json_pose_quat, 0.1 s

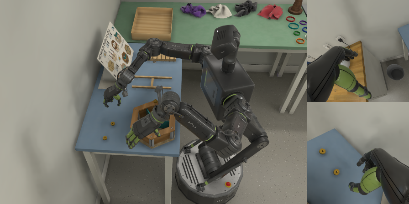R 636 -123 1001, -1 0 -100, 99 -10 -1, 32, tips 15 14 124, 15 79 125, 7 43 74, -10 40 66, -22 39 60. L 530 339 1284, -2 0 -100, -100 0 2, 96, tips 15 12 123, 21 -106 124, 4 -106 125, -13 -107 122, -28 -104 102. Base. Camera 606 972 2207, -13 -66 -75, -97 22 -3
{"right": {"position": [0.636, -0.123, 1.001], "rotation": [0.002, -0.743, -0.670, 0.004], "gripper": 0.032, "thumb": [0.015, 0.014, 0.124], "index": [0.015, 0.079, 0.125], "middle": [0.007, 0.043, 0.074], "ring": [-0.010, 0.040, 0.066], "little": [-0.022, 0.039, 0.060]}, "left": {"position": [0.530, 0.339, 1.284], "rotation": [0.005, 0.707, -0.707, -0.008], "gripper": 0.096, "thumb": [0.015, 0.012, 0.123], "index": [0.021, -0.106, 0.124], "middle": [0.004, -0.106, 0.125], "ring": [-0.013, -0.107, 0.122], "little": [-0.028, -0.104, 0.102]}, "base": [0.000, 0.000, 0.000]}

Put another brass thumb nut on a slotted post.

{"right": {"position": [0.634, -0.122, 1.003], "rotation": [0.002, -0.742, -0.670, 0.003], "index": [0.014, 0.078, 0.125], "middle": [0.007, 0.043, 0.075], "ring": [-0.010, 0.041, 0.065]}, "left": {"position": [0.527, 0.340, 1.285], "rotation": [0.005, 0.707, -0.707, -0.007]}, "base": [0.022, -0.006, 0.038]}
